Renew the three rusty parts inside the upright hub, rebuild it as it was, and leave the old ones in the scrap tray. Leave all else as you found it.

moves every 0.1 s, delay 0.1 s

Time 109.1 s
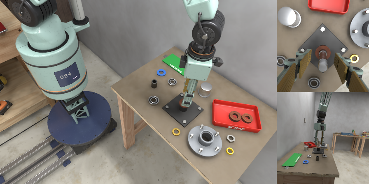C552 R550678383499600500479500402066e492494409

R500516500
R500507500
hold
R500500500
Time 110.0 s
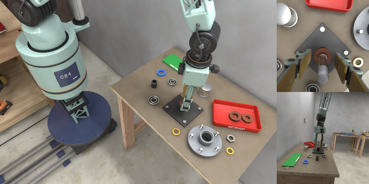C552 R550682383500600500479500402056e494497408

R500500500500500500460
R500500500500500500490
R500500500500500500490
R500500500500500500490
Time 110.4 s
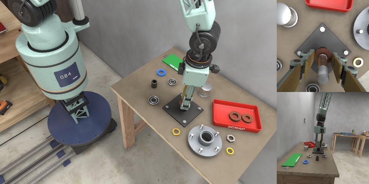C552 R550682383500600500479500402048e494497408

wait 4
R500497500
R500493500
R500486500
R500480500
R500474500
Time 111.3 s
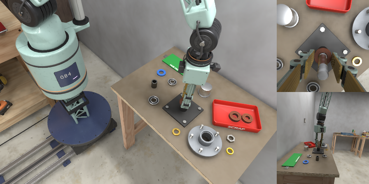C552 R550678383500600500479500402048e491494409

R500465500
R500457500
R500457500
R500458500
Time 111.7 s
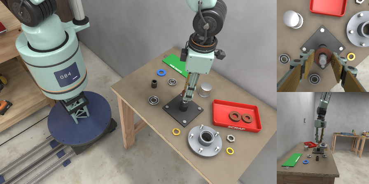C552 R550660383500600500479500402048e482484413

R502461500
R508470498
R517481496
R530497494
